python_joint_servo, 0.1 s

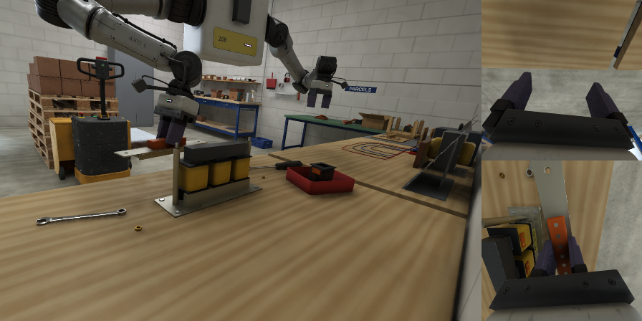R joints 54 66 -89 117 47 -81 -49, 392 -377 124, 10 -29 -95, -94 -33 0, 24. L joints -25 58 13 144 60 -104 39, 249 373 228, 0 0 -100, 0 -100 0, 94. Torso joints 528. Base. Camera 962 -583 252, -77 58 -27, 58 81 10
right.servo_j([0.936, 1.145, -1.548, 2.045, 0.812, -1.410, -0.855])
right.gripper.move(0.024)
left.servo_j([-0.442, 1.011, 0.220, 2.510, 1.048, -1.812, 0.687])
left.gripper.move(0.094)
torso.move(0.528)
base.move(0.000, 0.000, 0.000)

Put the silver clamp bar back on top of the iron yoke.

right.servo_j([1.021, 1.109, -1.496, 2.069, 0.916, -1.538, -0.815])
right.gripper.move(0.000)
left.servo_j([-0.440, 1.012, 0.220, 2.510, 1.050, -1.814, 0.688])
